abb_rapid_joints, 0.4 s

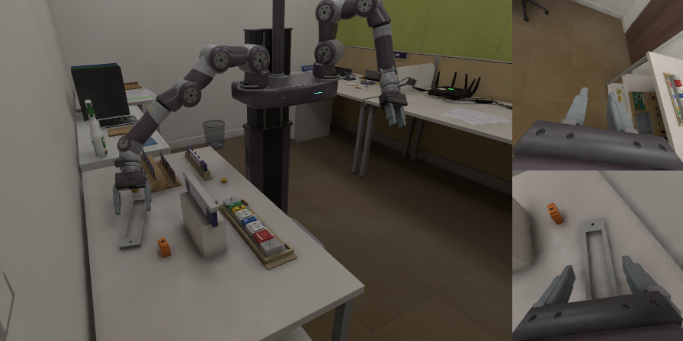R joints 86 85 34 13 -119 -50 -113, 247 -735 47, 69 -18 -71, -26 -97 0, 84. L joints 26 -5 74 94 111 37 43, 434 230 230, 64 -31 -71, -20 -95 24, 35. Torso joints 831. Base. Camera 1192 -774 606, -79 41 -45, 47 88 -2
T_ROB_R: MoveAbsJ [86.2,85.3,33.5,12.9,-119.1,-50.3,-113.3], vmax, fine, tool0;
T_ROB_R: g_MoveTo 83.8;
T_ROB_L: MoveAbsJ [25.8,-5.2,74.2,94.1,110.9,36.7,42.6], vmax, fine, tool0;
T_ROB_L: g_MoveTo 35.2;
Set_torso [830.6];
Set_base [0.0,0.0,0.0];

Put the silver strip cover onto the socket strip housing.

T_ROB_R: MoveAbsJ [86.2,85.1,32.0,16.5,-117.0,-48.9,-115.9], vmax, fine, tool0;
T_ROB_L: MoveAbsJ [25.7,-5.5,74.0,94.5,110.8,36.6,42.8], vmax, fine, tool0;
Set_torso [828.7];
Set_base [0.2,0.1,0.0];
